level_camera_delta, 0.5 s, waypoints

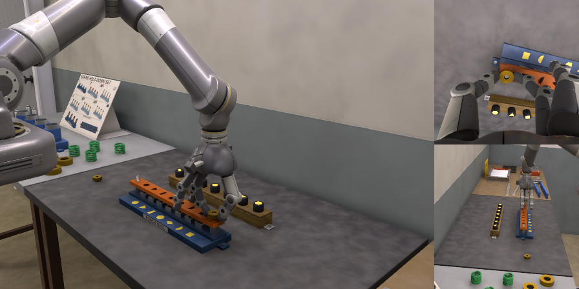R -9 441 921, -1 100 0, -79 -1 61, 26, tips 0 -26 176, 30 95 176, 0 23 178, -30 95 176. Camera 1382, 0 29 96, 100 0 0

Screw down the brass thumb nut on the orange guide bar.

R499500500500510500511t500495500i500516491m500506500r500516491
